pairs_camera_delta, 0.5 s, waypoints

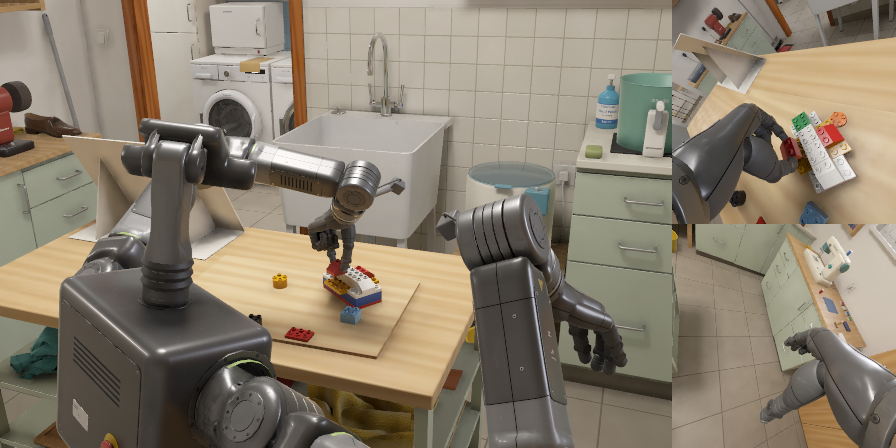R 247 167 804, 2 93 37, 87 -20 45, 96, tips 15 -12 123, 21 106 124, 4 106 125, -13 107 122, -28 104 102. L 4 76 1439, 3 93 37, 54 30 -79, 15, tips 15 -25 124, 16 -66 125, 7 -45 63, -10 -43 56, -22 -42 51. Base. Camera 687, -3 -93 -36

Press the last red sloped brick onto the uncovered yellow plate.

R: position x=+0 y=+0 z=+0 | L: position x=+0 y=+7 z=+4 rotation rx=+0.5 ry=-0.9 rz=-0.2 grip=-15 thumb thumb_x=+3 thumb_y=-21 thumb_z=-6 index index_x=+3 index_y=+20 index_z=-7 middle middle_x=+0 middle_y=+0 middle_z=+0 ring ring_x=+0 ring_y=+1 ring_z=+0 little little_x=+0 little_y=+0 little_z=+0 | base forward=+0 left=+0 turn_left=+0.0
